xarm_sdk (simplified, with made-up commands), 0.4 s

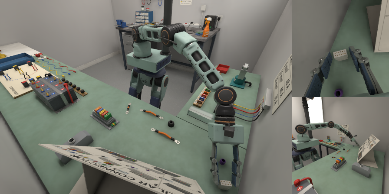R 485 715 898, 60 36 -71, 51 -86 -1, 49. Base. Camera 779 624 1406, -60 -50 -62, -61 79 -4
arm.set_servo_cartesian([485.4, 714.7, 897.9, -179.0, -44.5, 29.9])
arm.set_gripper_position(302)
base.move(0.0, 0.0, 0.0)

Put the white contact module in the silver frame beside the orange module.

arm.set_servo_cartesian([485.5, 713.9, 894.3, -178.9, -44.5, 29.8])
arm.set_gripper_position(142)
base.move(-0.1, 0.1, 0.0)
